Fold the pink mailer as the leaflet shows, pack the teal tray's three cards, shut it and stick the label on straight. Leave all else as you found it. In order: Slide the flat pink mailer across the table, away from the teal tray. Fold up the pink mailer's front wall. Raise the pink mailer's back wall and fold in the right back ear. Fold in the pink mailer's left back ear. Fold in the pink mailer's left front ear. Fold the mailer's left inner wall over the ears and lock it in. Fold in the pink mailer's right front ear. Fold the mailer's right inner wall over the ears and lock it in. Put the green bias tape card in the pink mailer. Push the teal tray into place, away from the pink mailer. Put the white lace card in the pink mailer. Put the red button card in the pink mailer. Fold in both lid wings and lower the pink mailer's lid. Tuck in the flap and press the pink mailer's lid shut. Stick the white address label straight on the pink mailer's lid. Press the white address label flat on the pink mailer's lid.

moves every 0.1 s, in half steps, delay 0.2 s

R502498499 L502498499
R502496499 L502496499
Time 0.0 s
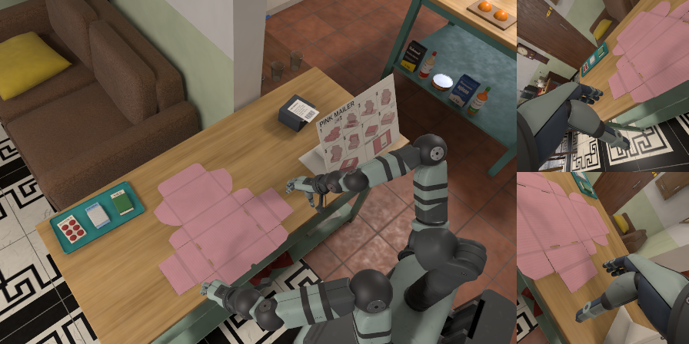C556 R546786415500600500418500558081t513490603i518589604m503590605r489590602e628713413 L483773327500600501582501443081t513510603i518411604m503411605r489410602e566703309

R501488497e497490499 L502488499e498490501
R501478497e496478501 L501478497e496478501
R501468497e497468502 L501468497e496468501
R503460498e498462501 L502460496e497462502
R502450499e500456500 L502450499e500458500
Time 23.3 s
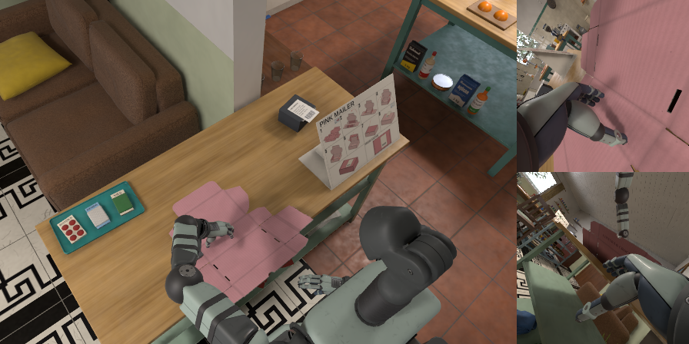C556 R556834350426567507433426506081t513490603i518589604m503589605r489590602e634770370 L477810386500600501411501454077t512504604i518416605m501413606r490416602e462726318

L535488451500470500500m501501500
L531512461500472500500
L526528467500476500500
L522538474500480500500
R501500498 L516540477500486500500
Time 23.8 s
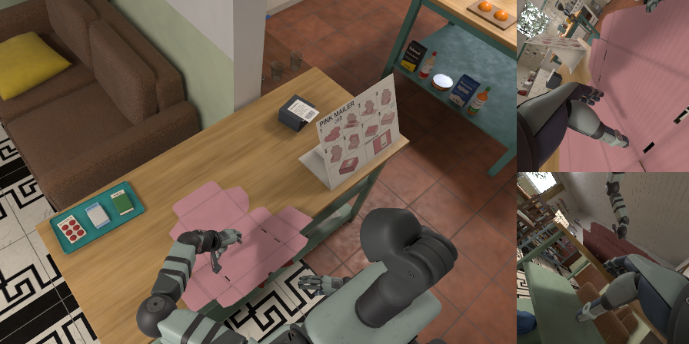C556 R556834349426567507433426506081t513490603i518589604m503589605r489590602e634770370 L486804374499600500425500434081t512507604i518414605m503413605r490413602e450725300

L513540482500492500500
L508536489
L504528495
L501522496
L501518498
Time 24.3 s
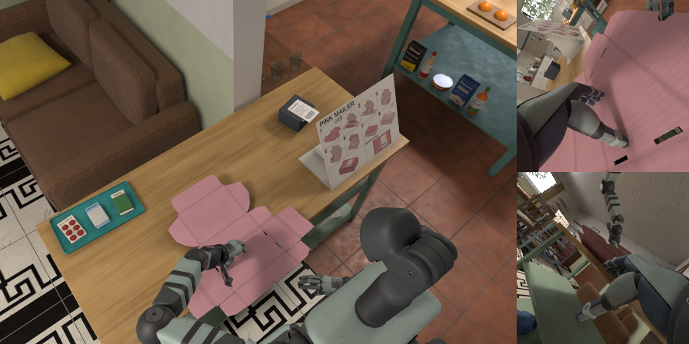C556 R556834349426567507433426506081t513490603i518589604m503589605r489590602e634770370 L490814369500600500433500425081t512508604i518414605m503413605r490413602e450732296

L500516497
L501516496
Le504514501
hold
L499514494
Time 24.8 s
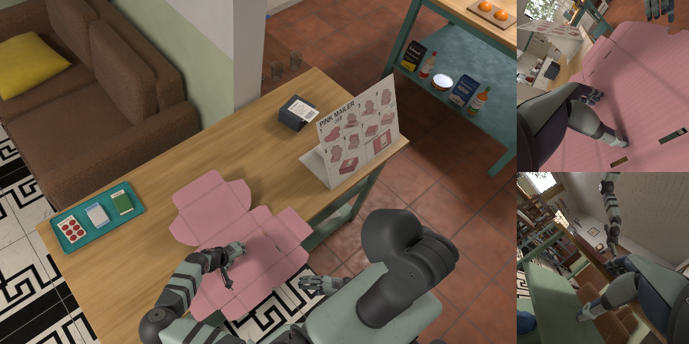C556 R556834349426567507433426506081t513490603i518589604m503589605r489590602e634770370 L490816370500600502433502426081t512508604i518414605m504415604r490413602e450733297

Lt501499500
Lm499498502
hold
R492500501 L499516494
R471502506500502497500 L499520494
R453502508 L499522494m498497501
R447500508500502497500
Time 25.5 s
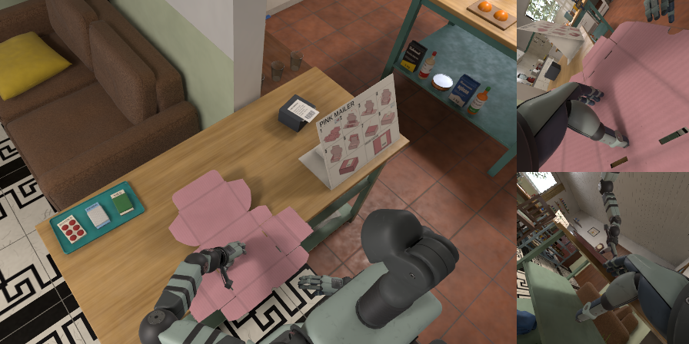C556 R556834349426567507433426506081t513490603i518589604m503589605r489590602e634770370 L490816370501600503433503426081t513508604i518414605m504415605r490413602e450735296

R447500508500502497500 L499522494493500503500m498496502
R447502511500502497500 Lt501498500
R456492506500504497500
R472470497500506497500 Lt500497500m498495501
R484452488500510497500r500502500 Lt500495501
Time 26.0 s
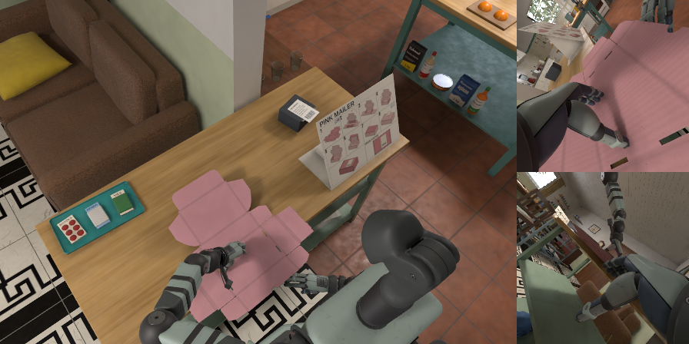C556 R543835351428569508432427508081t513490603i518589604m503589605r490589602e627772372 L490816370501600504433503426081t513508604i518414605m503415605r490413602e450735296

R483442490499512492500e513486512
R478438496497512488500
R470440508498512486500m500501500r500504499 Lm499496501
R465448514496514485500r500505498 Lm500496501
R466458523496514485500
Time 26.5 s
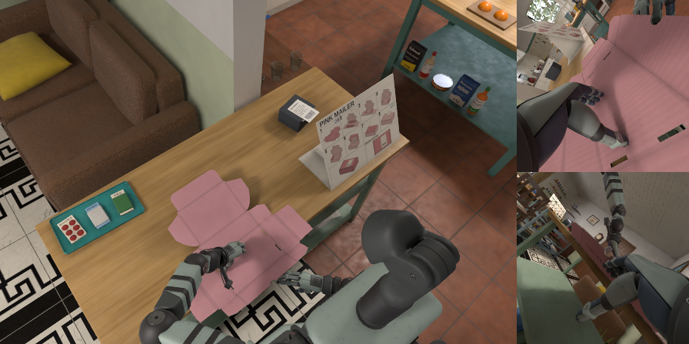C556 R537824350433573513428432515081t513490603i518589604m504589605r490588603e627770375 L490816370501600503433503426080t513507603i518414605m502414605r490413602e450735296

R469468529496512482500r500508497
R470476535494508481500r499510497
R470484535494506481500r499512496 Lm501496501
R471494536494502478500r498513496
R474504536494500478500r497513496e483478530 Lm502497501
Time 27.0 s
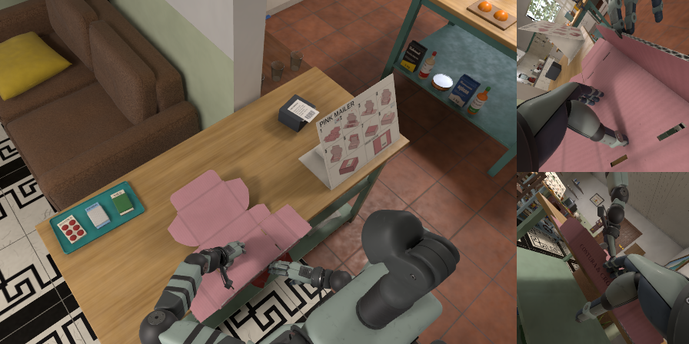C556 R529814355447583516421444525081t513490603i518589604m504590605r491584604e624767380 L490816370501600503433503425080t513506604i518414605m502413605r490413602e450735296

R479510532494500478500r497511496
R484516525492502480500r497508497
R486516522493502483500r497506498
R488518521496502485500 Lt499497500m502497501
R490526517497500488500r497505499
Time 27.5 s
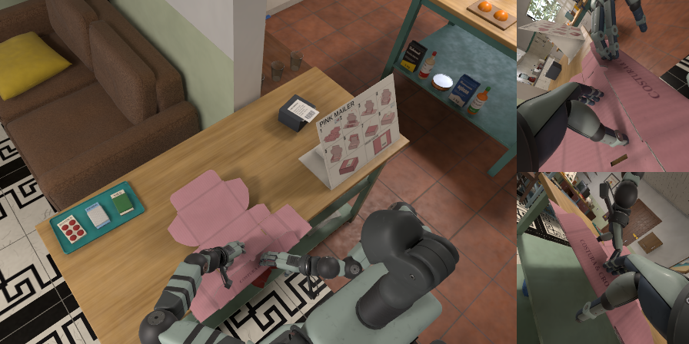C556 R524815361463592512412462529081t513490603i518589604m504590605r490592601e619762387 L490816370501600503434503425080t514506604i518414605m503413605r490413602e450735296

R490528517r497505499 Lm503499501
Rr497504499
R500516503498500499500 Lm504502501
R513498485502500511500m499499501r497502500 Lt503498501
R527474480503498520500t500502501i500493501m500494501r499495501 Lm503503501
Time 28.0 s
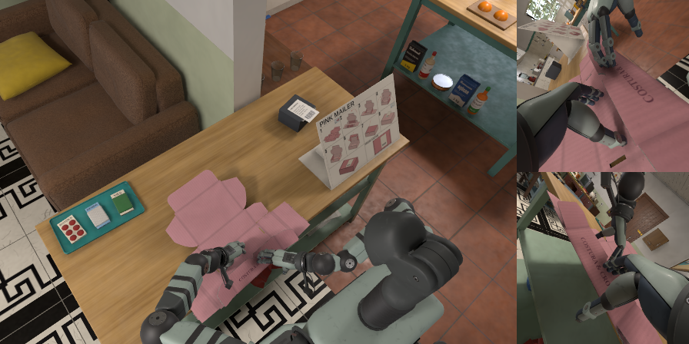C556 R523816364467594511411465529081t513490603i518589604m504590604r490593601e617760389 L490816370500600503434502425081t511505603i518414605m502410605r490413602e450735296

R534450490504492515500t500506501i500489501m500491500r501489501 Lm502504501
R535434510503484507500t500509501i500487501m500489500r501487501
R529424531500478500500t500511500i500494500m500489500r500488500e560404543 Lm501504501
R524424552498476496500t500509500i500494500m500494500r500489500e563382543 Lm501505501
R520438571500476497500t500506499i500496500m500495500r500495500 Lm500505502
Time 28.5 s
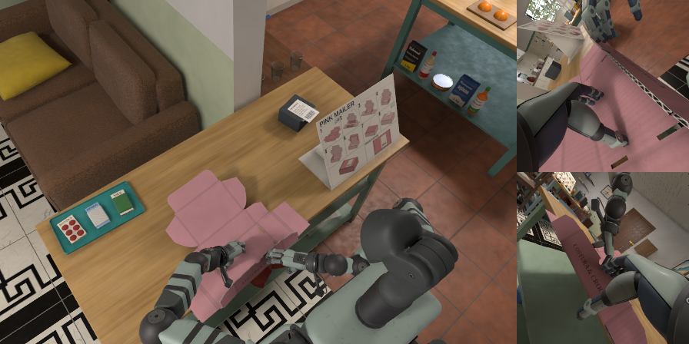C556 R528806362455589512414454522074t513494604i518579605m503582605r490584602e625757389 L490816371500600503434502425081t513507604i518414605m505411605r490413602e450735296

R514458587499480502500t500504499m500496500r500495500 Lm500505502
R504476594498482506500t500506500i500493500m500494500 Lm500506502
R491492595499484512500t499500500i500499500m500499500r500499500
R478508595500488517500t500502500i500499500m500499500r500499500 L501522488m500507502
R468520595501490523500t500499500i500503500m500501500
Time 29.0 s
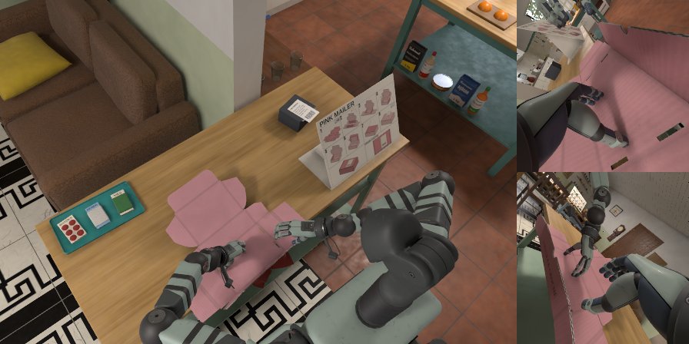C556 R533792381453588503412453505054t513506605i518571605m503572605r490573602e638731395 L490817371501600503433502425081t512507604i518414605m504412604r490413602e450735296

R464526595500492527500 Lm501507503
R464528595500492527500i500501500e444548509 Lm501508503
R462528596500492527500e436558503
R466530591500494524500
R467536580501496523500
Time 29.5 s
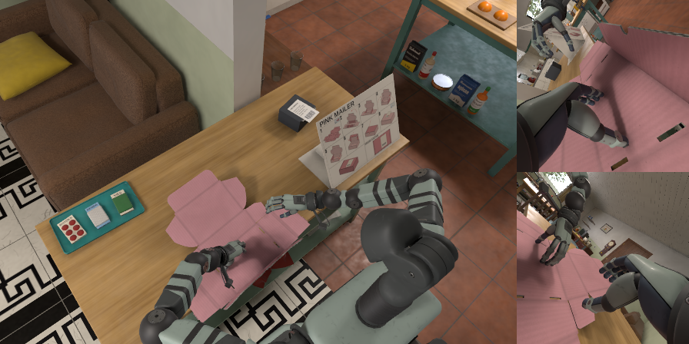C556 R524796406436577497423436498053t513506605i518572605m503572605r490572602e629736398 L490816371501600503433503426081t512507604i518414605m504412605r490413602e450735296

R470544565501496516500 Lm500508502
R473558544501498508500 Lm500509502
R478556526 Lt502496501
R491536509
R499510504
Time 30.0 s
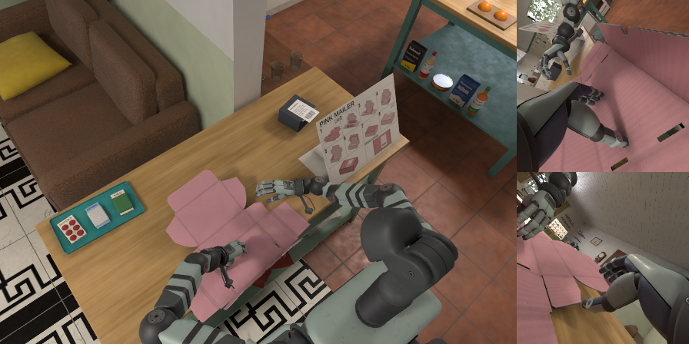C556 R515807425424565493436424495054t513506605i518572605m503572605r490572602e607754395 L490816371501600504433503426081t512507604i518414605m503412605r490413602e450735296

Lm500510502
hold
R492500504500498500500
R475502514502492501500 Lm501510502
R463504513500488500500e410516477
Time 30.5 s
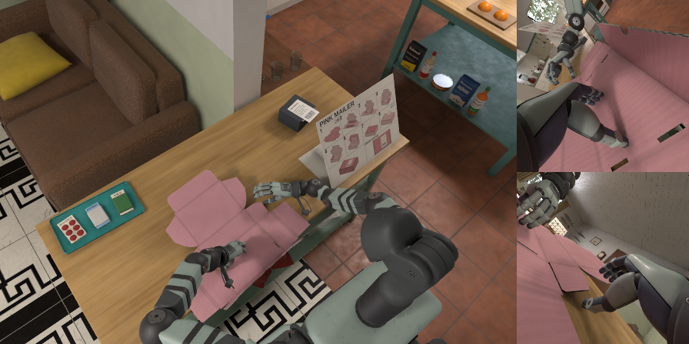C556 R514811427424564494436424495054t513506605i518572605m503572605r490572602e602758392 L490816371501600504433503426081t512508603i518414605m503413605r490413602e450735296

R465504487498490499500e454504489
R475498467501494496500t500501500i500498500m500498500r500498500 Lt502495501
R491486469503488485500i500499500m500499500
R504474478506480475500t501511499i500493500m500497500r500494500
R505474476509474467500t502526496i500486499m500493499 Lm501511502
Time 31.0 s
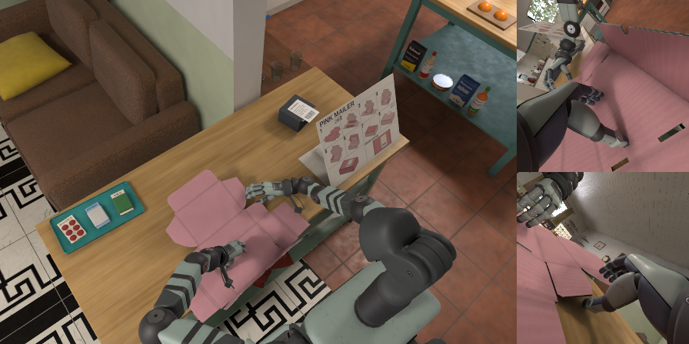C556 R507812425425565488436424490053t513506605i518572605m503572605r490572602e592760390 L490816371501600503433503426081t513507604i518414605m504413605r490413602e450735296

R504480471511468464500t502527495i500485498m500493499
R503482465514464463500t503532489i500483496m500491498
R501484461516464465500t502517494i500492498m500495499
R498486462519466464500t499483504i500507502m500498501r500496500
R496490468519468467500t498473507i500511503m500500502 Lm500511502
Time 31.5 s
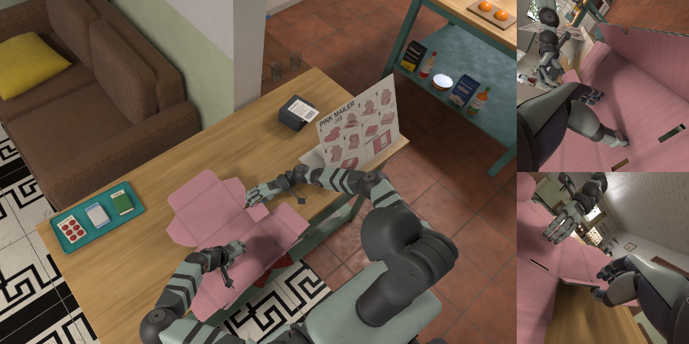C556 R509807418451584479423446466015t514532600i518555603m503564604r490566602e595740402 L490816371501600503433503426081t513507604i518414605m504413605r490413602e450735296

R498494482512480479500t499470506
R500498493t500481502i500503501
Rr500499500
Rt500502500i500499500
Rt500510500 Lt501496500m501512501
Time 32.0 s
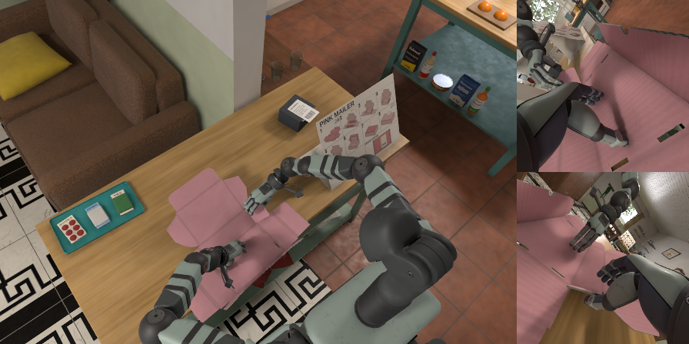C556 R509806412475595482423469444040t512509605i518562605m503561605r490563602e587726404 L490816371501600503433503426081t513507604i518414605m503413605r490413602e450735296

Rt500511499
R498500496504498498500t500495499i500496500m500497500r500498500
R497498488514494495500i500494500m500495500r500495500
R495496479522488494500m500495500 Lm501513502
R496496475526486494500i500494500m500495500r500495500
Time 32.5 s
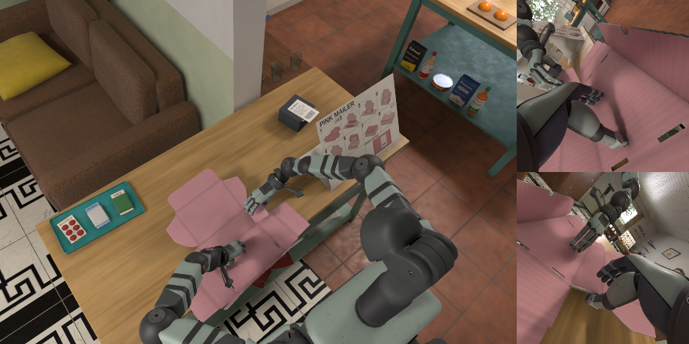C556 R509806412475595483423470444035t512513605i518561605m503561605r490562602e587726404 L490816371501600503433503426081t513507603i518414605m503413605r490413602e450735296

R496496475526486494500i500494500m500495500r500495500
R498496476526488494500i500494500m500495500r500495500 Lt500497501
R497498480522490494500t501500500i500494500m500495500r500495500
R498500489512494497500i500494500m500495500r500495500
Ri500494500m500495500r500495500
